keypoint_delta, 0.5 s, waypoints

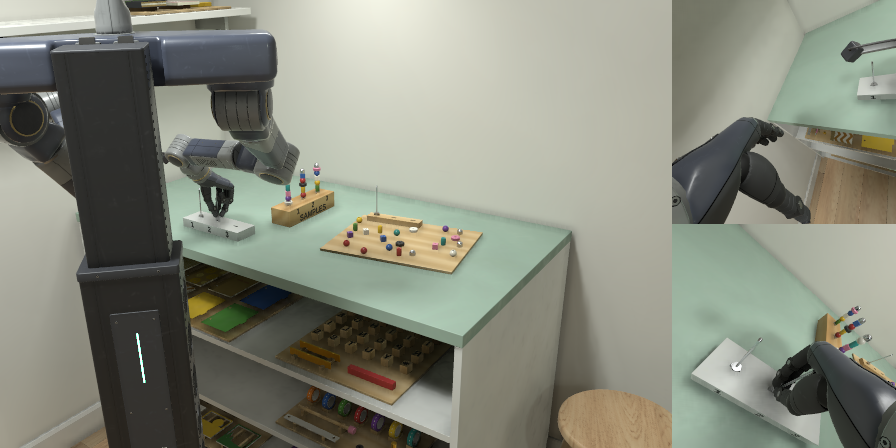R -352 626 1743, 0 100 0, 59 0 81, 0, tips 16 42 123, 24 53 125, 6 56 127, -10 40 61, -21 40 56. L -641 465 1595, 0 100 0, 17 0 -99, 96, tips 15 12 123, 21 -106 124, 4 -106 125, -13 -107 122, -28 -104 102. Base. Camera 683, -1 36 93, 100 2 0

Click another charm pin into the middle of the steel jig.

R499513500500501498500501498t500508497i499496499m500493496r500500496l500501497 L500500500500500500500500500 B500500500
